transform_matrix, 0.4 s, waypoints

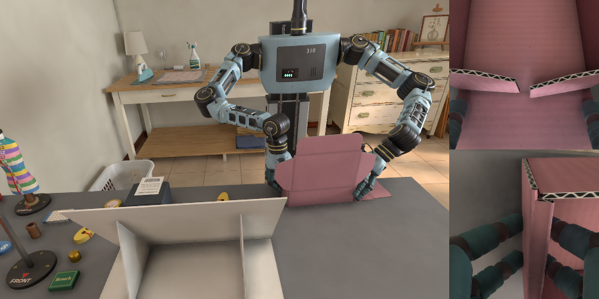R 510 -141 786, 14 8 -99, -7 99 7, 5, tips 18 -6 128, 19 15 129, -19 15 129, -19 -6 128. L 501 85 786, 3 -69 -72, -100 -5 0, 112, tips 18 74 126, 19 -79 124, -19 -61 131, -19 62 131. Base. Camera 1236 -294 1332, -88 -3 -47, -1 100 -6
right matrix: -0.987 -0.075 0.140 0.510 -0.065 0.995 0.077 -0.141 -0.145 0.067 -0.987 0.786; gripper: 0.005; thumb: 0.018 -0.006 0.128; index: 0.019 0.015 0.129; middle: -0.019 0.015 0.129; ring: -0.019 -0.006 0.128
left matrix: 0.031 -0.999 0.033 0.501 -0.719 -0.045 -0.694 0.085 0.694 -0.003 -0.720 0.786; gripper: 0.112; thumb: 0.018 0.074 0.126; index: 0.019 -0.079 0.124; middle: -0.019 -0.061 0.131; ring: -0.019 0.062 0.131
base: 0.000 0.000 0.000

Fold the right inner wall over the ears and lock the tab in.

right matrix: -0.988 -0.077 0.135 0.510 -0.067 0.995 0.077 -0.138 -0.140 0.067 -0.988 0.784; gripper: 0.000; thumb: 0.018 0.003 0.124; index: 0.019 0.002 0.124; middle: -0.019 0.002 0.124; ring: -0.019 0.010 0.120
left matrix: 0.035 -0.999 0.030 0.501 -0.738 -0.046 -0.673 0.092 0.674 0.001 -0.739 0.787; thumb: 0.018 0.078 0.124; index: 0.019 -0.082 0.122; middle: -0.019 -0.064 0.131; ring: -0.019 0.066 0.131
